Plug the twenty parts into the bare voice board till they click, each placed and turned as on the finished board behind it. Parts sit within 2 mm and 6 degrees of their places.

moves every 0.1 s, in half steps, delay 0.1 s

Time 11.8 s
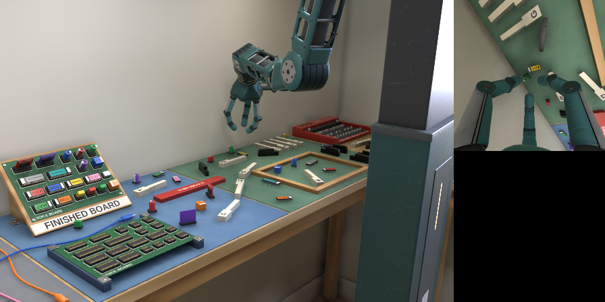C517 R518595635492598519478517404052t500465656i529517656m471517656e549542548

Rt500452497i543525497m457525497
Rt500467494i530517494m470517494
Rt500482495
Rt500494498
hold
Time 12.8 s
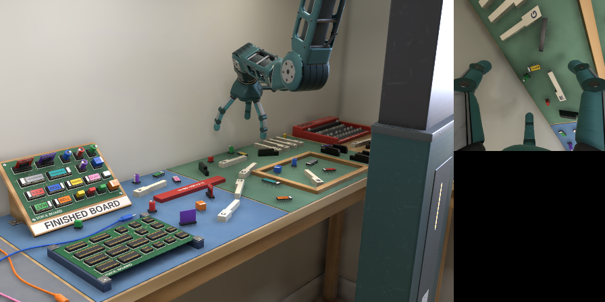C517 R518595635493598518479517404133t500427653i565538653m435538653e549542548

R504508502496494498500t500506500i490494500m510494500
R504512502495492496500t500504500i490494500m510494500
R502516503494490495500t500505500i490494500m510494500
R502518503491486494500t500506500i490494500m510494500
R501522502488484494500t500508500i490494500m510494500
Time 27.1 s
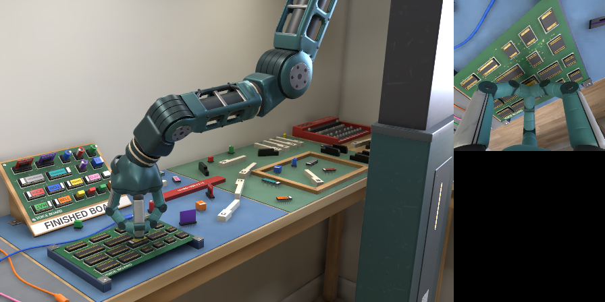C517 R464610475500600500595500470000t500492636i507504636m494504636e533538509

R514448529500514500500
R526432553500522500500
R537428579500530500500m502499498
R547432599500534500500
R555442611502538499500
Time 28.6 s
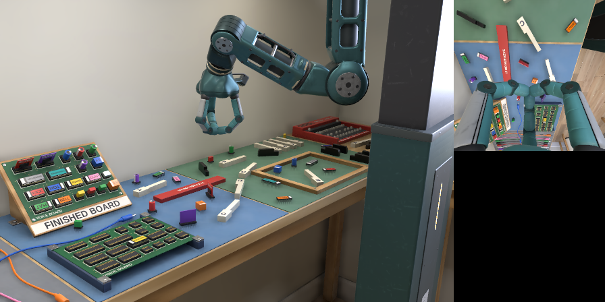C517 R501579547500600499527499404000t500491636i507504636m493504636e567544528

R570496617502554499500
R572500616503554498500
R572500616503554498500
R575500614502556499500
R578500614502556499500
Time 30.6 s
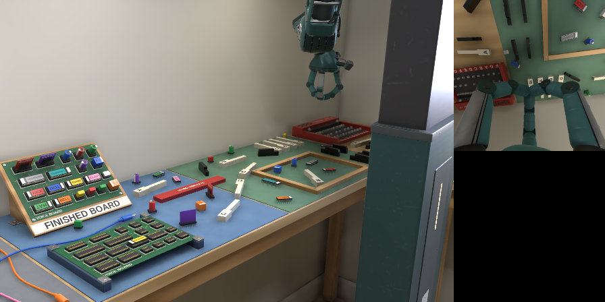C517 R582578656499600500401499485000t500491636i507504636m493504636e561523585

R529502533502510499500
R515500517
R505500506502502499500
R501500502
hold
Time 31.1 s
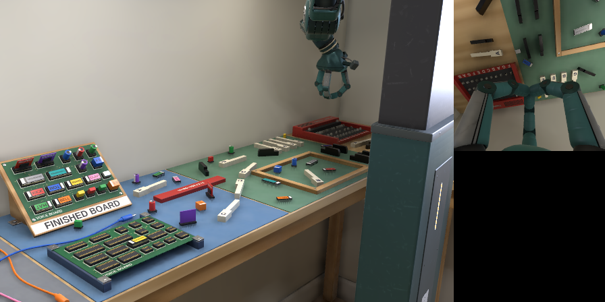C517 R588579662500600500400500491000t500491636i507504636m493504636e565512595

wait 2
R499504498
R499516498e498516501
R499532498e498532501
R500544500e500540503
R498550501e500538503
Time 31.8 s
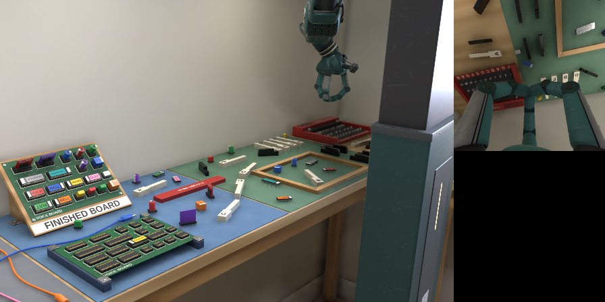C517 R588583662500600500400500491000t500491636i507504636m493504636e565517595

R500548503e500538503
R500542500e500542503
R500540500e500542500
R500542500e500542500
R500542500e500542500
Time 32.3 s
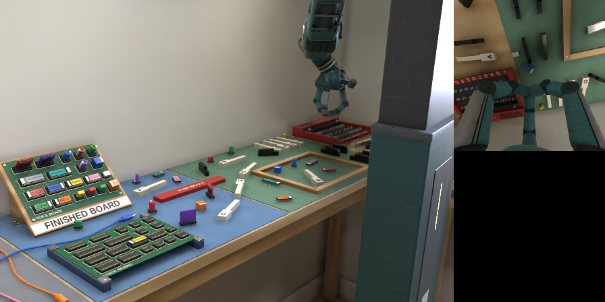C517 R588595662500600500400500491000t500491636i507504636m493504636e565528596

R500540500e500542500
R500540500e500542500
R500540500e500542500
R500540500e500542500
R500538500e500542500
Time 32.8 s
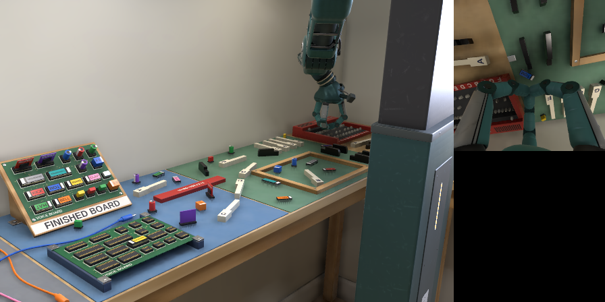C517 R588606662500600500400500491000t500491636i507504636m493504636e565539596

R500528500e499544498
R499514498e499530498
Re499512498
hold
hold
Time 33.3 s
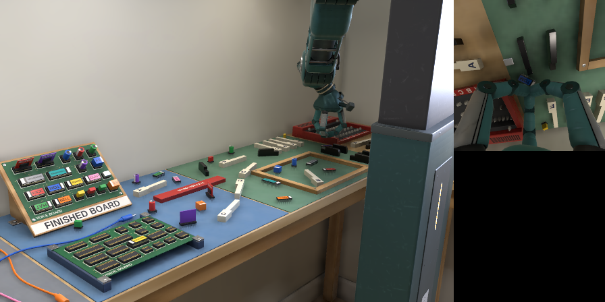C517 R588611662500600500400500491000t500491636i507504636m493504636e565545595

hold
R500516503500498500500
R499530506
R498534504500498500500
R498530501
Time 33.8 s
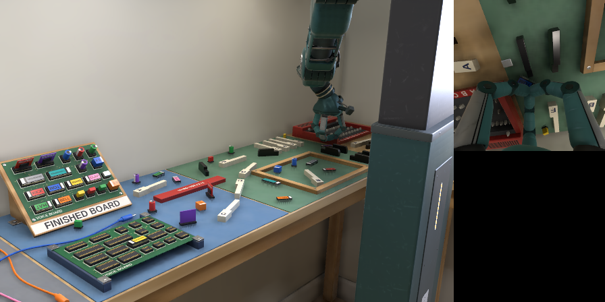C517 R587615663500600500400500490000t500491636i507504636m493504636e565542597

R500524500
R500516500
R494508499
R486506498t500504498i495497497m506497497
R478506496t500509494i489494492m512493491
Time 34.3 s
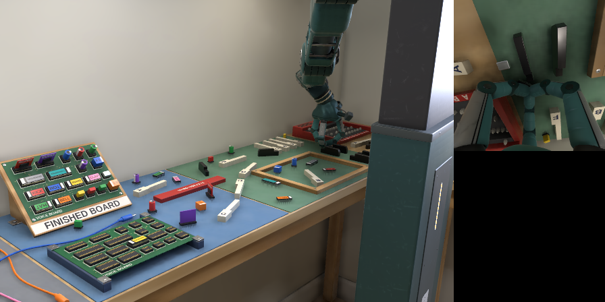C517 R586618663500600501401500490000t500492636i507504635m493504636e564540598

R471506494t500512491i484491486m517490485
R466504490
R459504485m516491486
R459504480
R461504477
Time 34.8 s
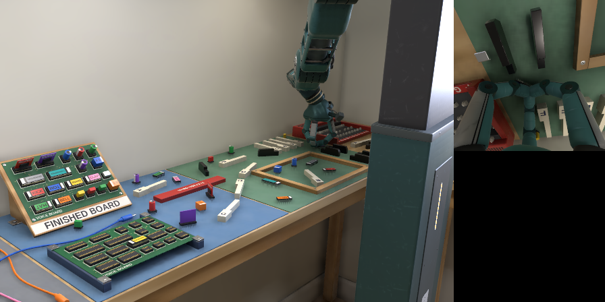C517 R578619661500600501400500490000t500493635i506504635m494503635e560546594

R463504473
R465504469
R467504467
R469504468497502500500
R476504470
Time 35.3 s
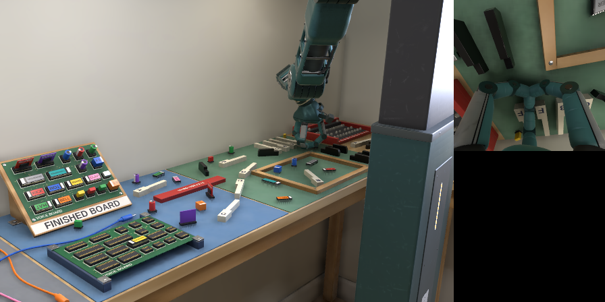C517 R570619654500600501400500491000t500493635i506504635m494503635e556554586

R481504474498500501500
R486504481
R490502490
Rt500510493i486492489m514492488
Rt500505496i491495493m509495493
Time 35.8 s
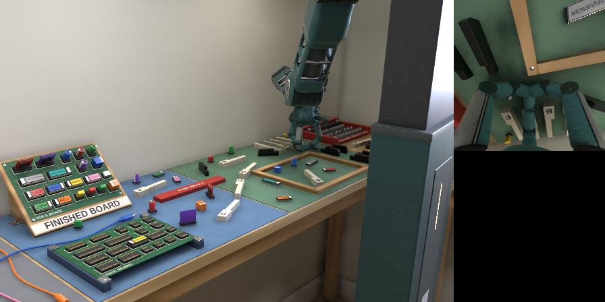C517 R567619650500600500400500491000t500493635i506504635m494503636e555558582

Rt500501499i496498498m504498498
Rt500499500i499499499m501499499
Ri499500499
R497494500t500495500i505503500m495503500
R497488500500502500500t500485501i514508501m485509501
R498484501500508500500t500478502i520512501m479512501
R503484500500516500500t500482502
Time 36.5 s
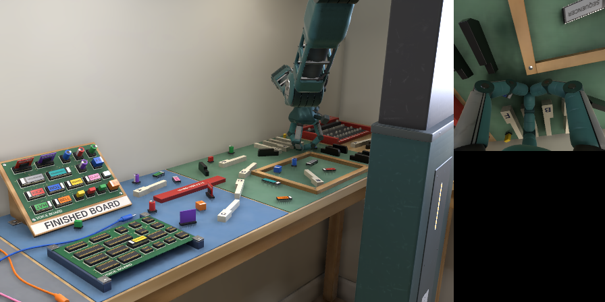C517 R566618650500600500400500492019t500481637i515509636m485509636e555557582

R504490499499530498500t500490500
R506496498499540498500t500497499
R506500498500550500500
R508500497500556500500t500501499
R505500496500546500500i499500500m501500499
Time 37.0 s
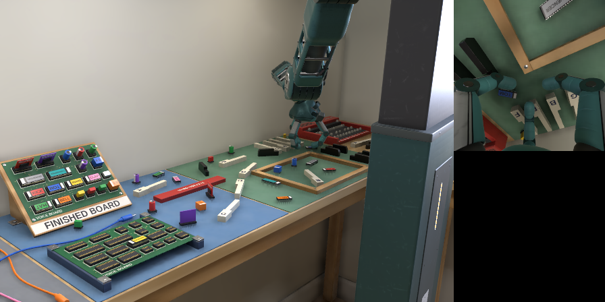C517 R568616649500600500403500525048t500467637i528516637m472516637e555552589

R505500496500528500500
R503500498500512500500
hold
hold
hold
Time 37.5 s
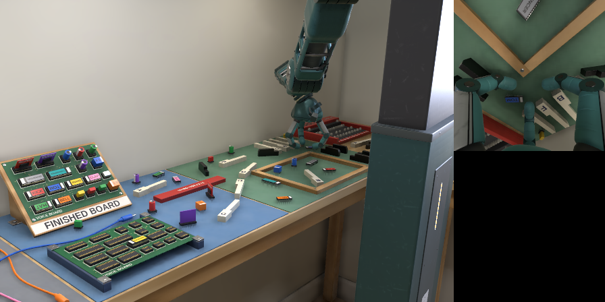C517 R568616649500600500409500542047t500468637i527516636m473516636e556550591

R498490501
R500478503500494500500
R504472505500476500500
R510474510498456501500
R514478519500436500500
R521484529500420500500
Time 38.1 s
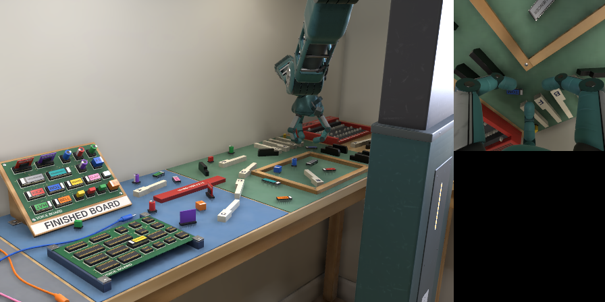C517 R570610651500600500402500522047t500468637i527516636m473516636e556552588

R525496531500412500500
R525508531500412500500
R519518526502424499500
R513524518502440499500
R507528510501462502500
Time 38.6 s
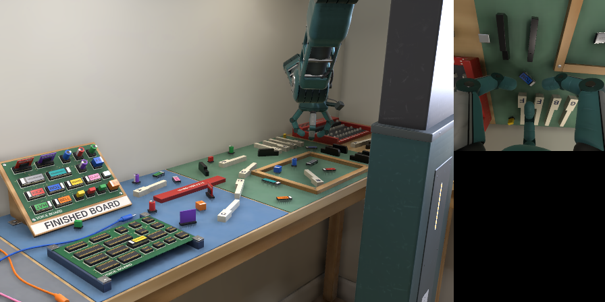C517 R575611658500600500412500452047t500468637i527516636m473516636e560557583

R504530502501482502500
R500522500
R499512498502498499500
R498502501
R500500500500500500500
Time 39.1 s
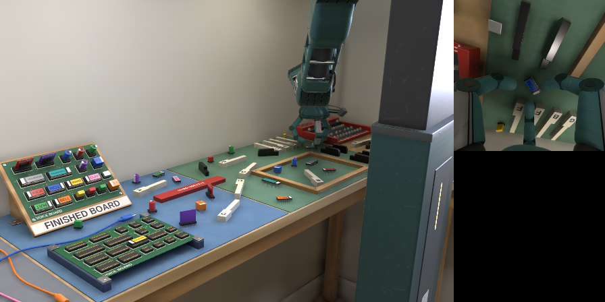C517 R576617659500600500419500441047t500468637i527516636m473516636e560558582

hold
hold
R497506502500498500500t500505500i495497500m504497500
R494514502500496500500t500510500i490494500m509495500
R496516501500496500500t500510500i490494500m510494500
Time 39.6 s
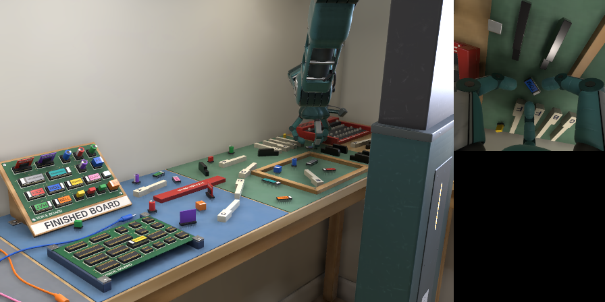C517 R576617659500600500420500440041t500471637i525514637m475514636e560557583

R499514498t500511500i491495500m510494500
R500508500t500500499i498499498m502499499
Rt500500498i497498497m502499498
Rt500501499i496498498m502499499
hold
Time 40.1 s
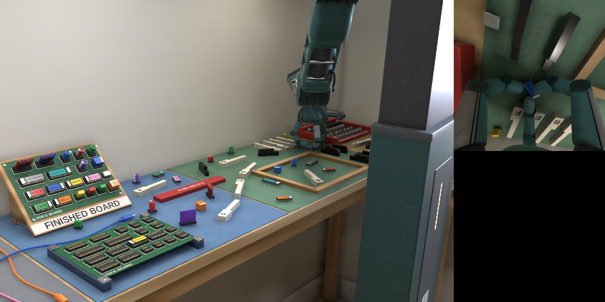C517 R575620659500600500421500439023t500479635i516509635m484509635e560558582

hold
Rt500502499m502499499
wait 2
R500498500
R500490500
R500476500
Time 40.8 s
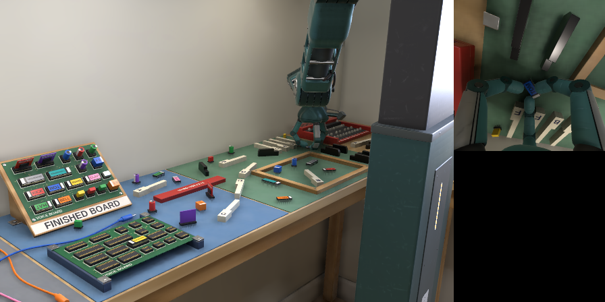C517 R575619659500600500421500439021t500481636i516509636m484509636e560558582

R496464501501502502500
R477456492509508509500
R451454484516518515500
R422456467523528525500
R398460455527532534500
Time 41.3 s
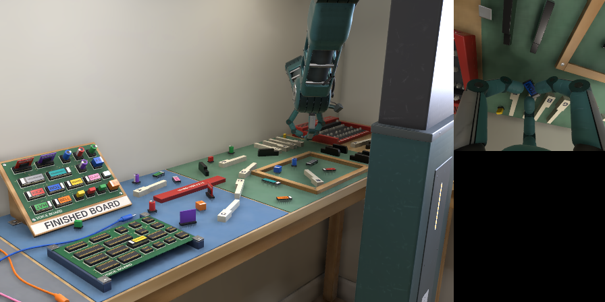C517 R566608656490599511414497449021t500481636i516509636m484509636e558562576

R386468444527532540500
R381474438522530541500
R383480434516528543500
R384482431512526543500
R385484430509526543500i496498498
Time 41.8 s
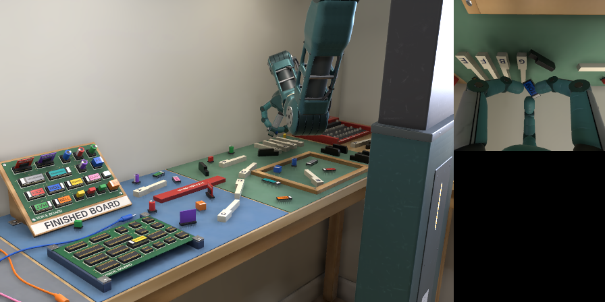C517 R535601641463586535408473470021t500481636i516509636m484509636e553572556

R386486424504526544500
R388486420500524544500
R391486418497524544500
R393486414493528545500
R397486412488528545500
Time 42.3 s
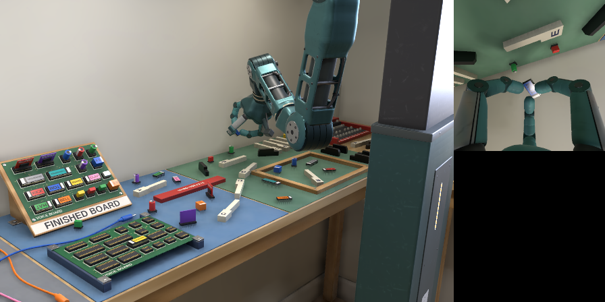C517 R507596621444568548420441491021t500481636i516509636m484509636e553576540

R400486407484530546500
R405488403480532544500
R409492398476534542500
R412494396472534540500
R418498389467534536500
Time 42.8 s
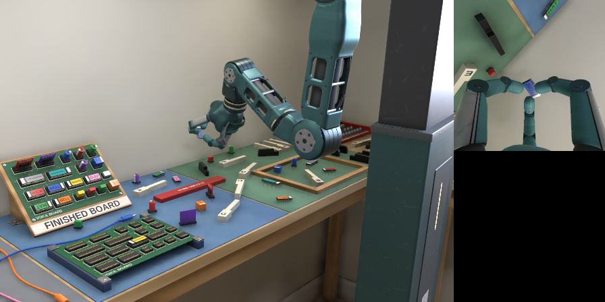C517 R483593596437554556449417523021t500481636i516509636m484509636e556577531

R424500385462534533500
R432504382460534527500
R438508380458532523500
R444512375456530517500
R449514371455530513500
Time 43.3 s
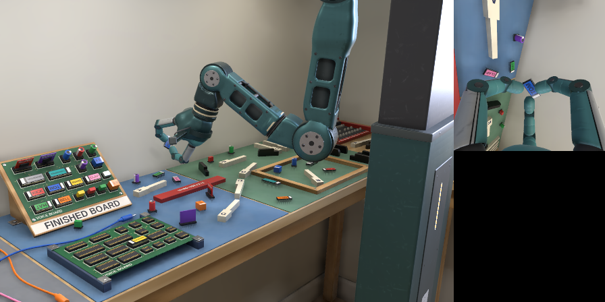C517 R466594566441560555481424562021t500481636i516509636m484509636e553577530

R457514368456528507500
R463516367457526502500
R469516365458524496500
R473516364458522493500
R479516365459520490500
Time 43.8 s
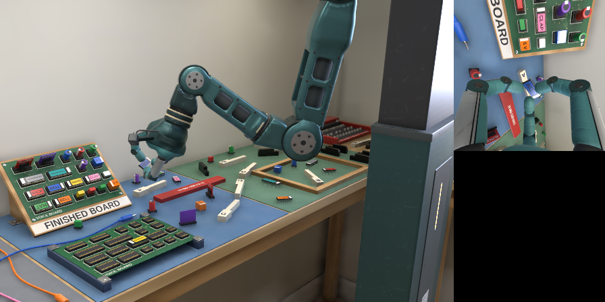C517 R458598531453577543499451587021t500481636i516509636m484509636e543575527

R483516364459518488500
R489516362461518484500
R492516363463518480500
R495516363465518476500
R498518364467516475500
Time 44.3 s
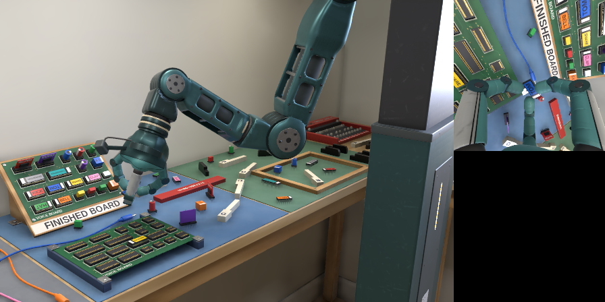C517 R456602500470592524509478597021t500481636i516509636m484509636e534573521

R499524365467516472500
R500526374469518468500
R500526401476516470500
R498524432482512478500
R497524462489506488500
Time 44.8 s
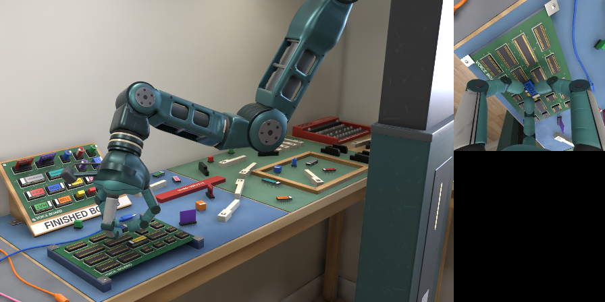C517 R457609468498600502521498598021t500481636i516509636m484509636e521566511

R498520484
R499512496497502500500
R500506500
R500502500500500500500
hold
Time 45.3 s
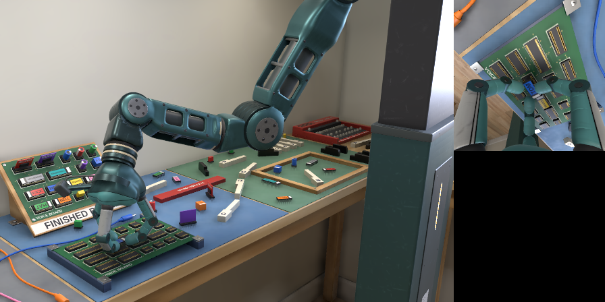C517 R457612465500600500523500597021t500481636i516509636m484509636e520565510

hold
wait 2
R497504500502500503500
R497508500504498505500
R502510499
R506510501
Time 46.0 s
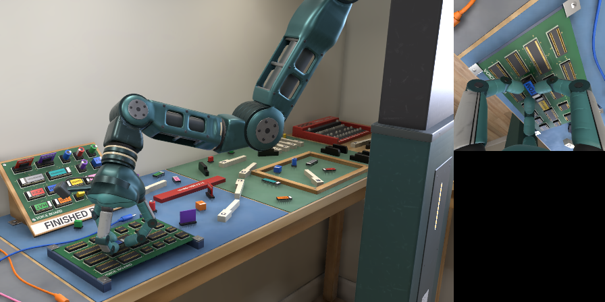C517 R457613465498600502522499598021t500481636i516509636m484509636e521565510

R503508500
hold
hold
hold
Rt500501500i498499499m501500500
Rt500499500i499500500
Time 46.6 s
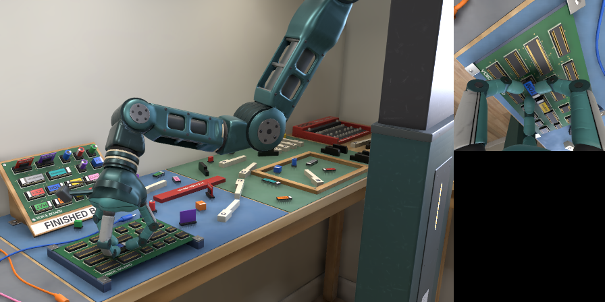C517 R457614465498600502522499598021t500481636i516509636m484509636e521566510

Ri501500500m499501500
Rt500498500i502501500m498501500
R500502500
Ri502501500
R500496500t500499500m499501500
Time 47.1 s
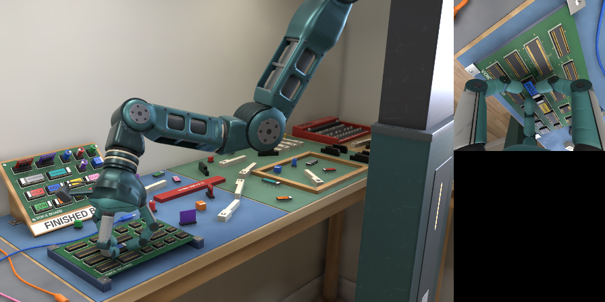C517 R457615465498600502522499598025t500479636i518511637m482510636e521566510

R500488500
R500486500
hold
hold
Rm499500501
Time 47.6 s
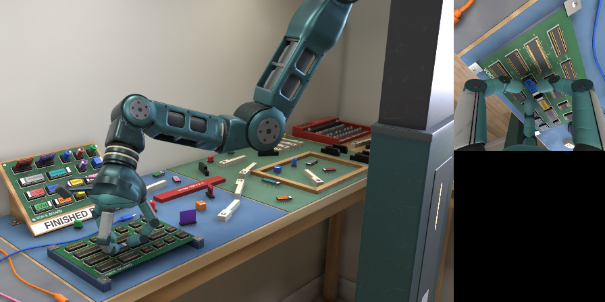C517 R457613465498600502522499598027t500478636i519511637m481511636e521565510

hold
Rt500505501i495497500m504498501
R498500501
R498500501499500498500m505497500
R497502502t500504500i495497500m505497500
R497502502498500497500t500504500i495497500m505497500
Rt500504500i495497500m505497500
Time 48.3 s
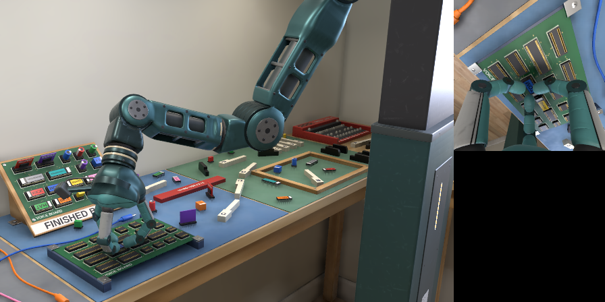C517 R457613466499600501521499598012t500485637i512507637m488507637e520565510

R498502501t500505499i495497499m505497499
R500504500t500505499i495497499m505497499
R501510502t500505500i495497500m505497500
R504516502t500504500m504498500
R505524504499500498500i499499500m502499500
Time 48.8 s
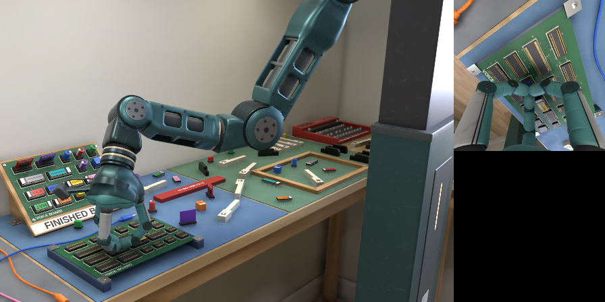C517 R457613466499600500522500598000t500492637i507504637m493504637e520565510

R508534504t500504497i494496496m506496496
R508538504t500507494i489494491m511494491
R510540503t500509493i486492489m514492489
R507526503
R503506500m513493492
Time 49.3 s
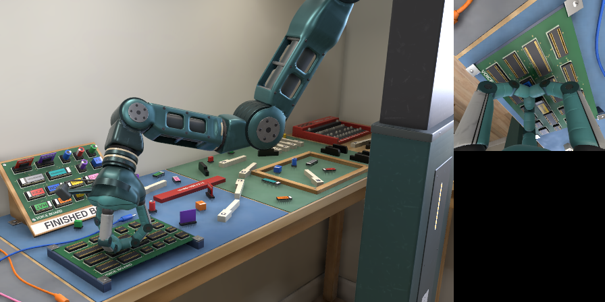C517 R457614466498600499522502598000t500493634i506504634m494504634e520565511

R500496500
R500496500
hold
hold
hold
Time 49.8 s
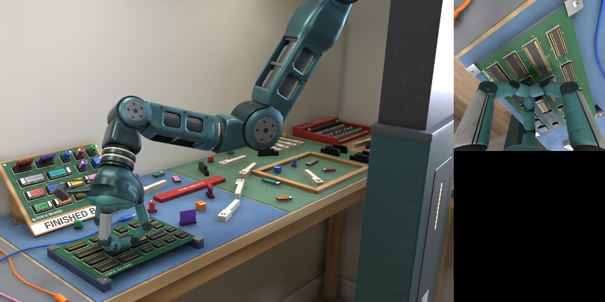C517 R457614466500600500522500598000t500493636i506503636m494503635e520565510

hold
hold
R500496500
R501490504t500505495i490494492m509495492
R501482519503494508500t500496498i500500497m500500497
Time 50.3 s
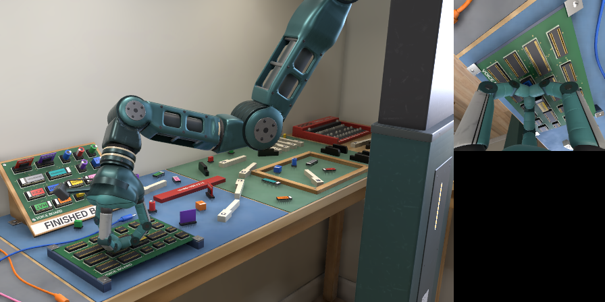C517 R457613466500600500521500598000t500493636i506503636m494504635e520565510

R501480536507488517500t500488501i510506500m490505500
R505478561512484523500t500487502i512507502m488507502
R505476583517480527500t500491502i510506502
R507478606524478530500i505503501m495503501
R508480620528478532500t500500499i501501500m499501500
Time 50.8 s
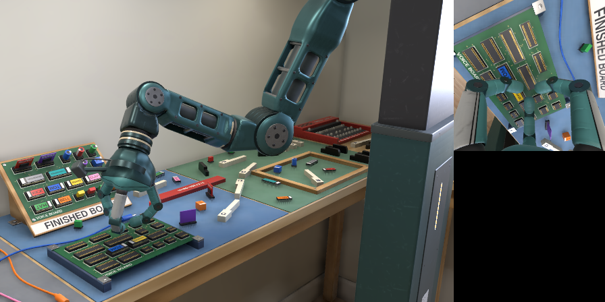C517 R457607483479597510507491599024t500479637i517510636m483510636e529570517

R511484631531478529500t500501500
R512486632532480527500
R516488632534482523500
R522488632536482519500
R526486632538480515500
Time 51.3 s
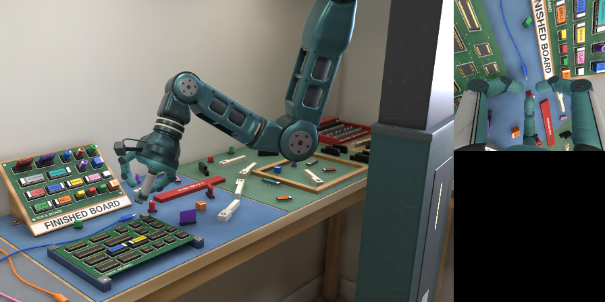C517 R460603518454584529495465593024t500480637i518510636m482510636e545576526

R529486629539480513500
R535486627540478511500
R540486627542478507500
R546484625544476503500
R552484623543476498500
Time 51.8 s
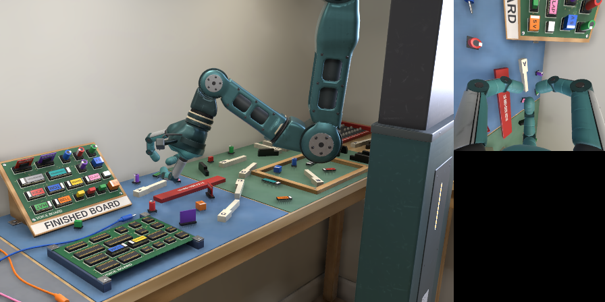C517 R468598548441568543483437576024t500480637i518510636m482510636e557577529

R560486620544472493500
R564490616546470489500
R569492613544468483500
R575496611542468477500
R580502607539466472500
